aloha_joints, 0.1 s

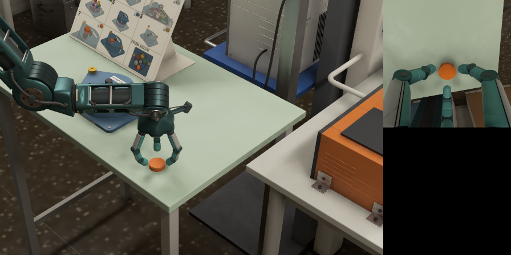R joints 30 24 67 40 -91 90, 488 -153 917, 0 0 -100, -48 -88 0, 54, tips 0 -35 152, 30 17 152, -30 18 152. Torso joints 843. Base. Camera -87 -1269 1979, 41 68 -61, 86 -51 1
[0.522, 0.412, 1.174, 0.699, -1.594, 1.563, 0.36, 0.000, -0.035, 0.152, 0.030, 0.017, 0.152, -0.030, 0.018, 0.152, 0.843, 0.000, 0.000, 0.000]

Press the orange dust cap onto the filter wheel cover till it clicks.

[0.520, 0.419, 1.105, 0.699, -1.544, 1.523, 0.34, 0.000, -0.032, 0.152, 0.028, 0.016, 0.152, -0.028, 0.017, 0.152, 0.843, 0.000, 0.000, 0.000]
